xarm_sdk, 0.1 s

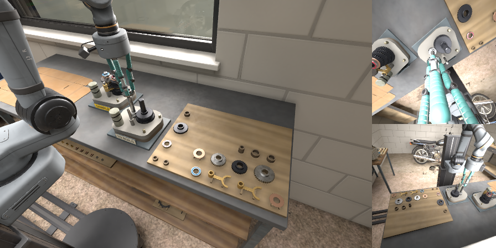R 447 -114 181, 0 0 -100, 10 -99 0, 28. Base. Camera 27 -577 557, 63 33 -70, 43 -90 -4
arm.set_servo_cartesian([447.3, -114.5, 180.9, 180.0, 0.3, 5.9])
arm.set_gripper_position(183)
base.move(0.0, 0.0, 0.0)

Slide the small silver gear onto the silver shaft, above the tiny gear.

arm.set_servo_cartesian([446.4, -113.9, 176.9, 180.0, 0.3, 6.0])
arm.set_gripper_position(122)
base.move(0.0, -0.1, 0.0)
